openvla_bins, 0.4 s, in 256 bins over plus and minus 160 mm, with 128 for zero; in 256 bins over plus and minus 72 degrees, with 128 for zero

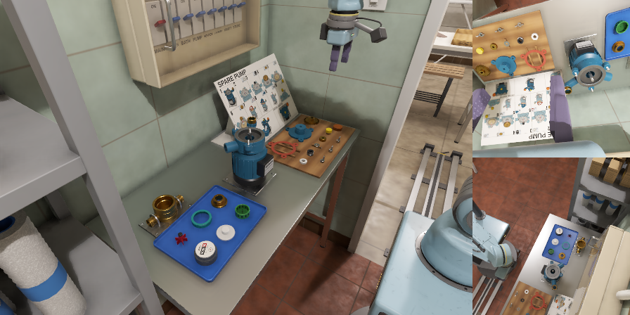R 245 -231 694, 2 81 59, -60 48 -64, 72. Camera 625, -3 -81 -59

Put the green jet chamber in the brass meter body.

87 174 131 132 126 131 42
